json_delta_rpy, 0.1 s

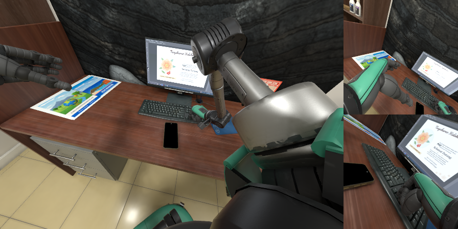R 456 -453 28, 39 -1 -92, 92 -3 39, 0, tips 21 44 80, 17 47 124, 6 44 74, -10 40 66, -22 39 59. L 481 13 389, 11 -86 -50, -99 -9 -7, 96, tips 15 12 123, 21 -106 124, 4 -106 125, -13 -107 122, -28 -104 102. Camera 137 -49 525, 56 -45 -70, -56 -83 8

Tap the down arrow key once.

{"right": {"position": {"x": -0.3, "y": 0.9, "z": -1.4}}}
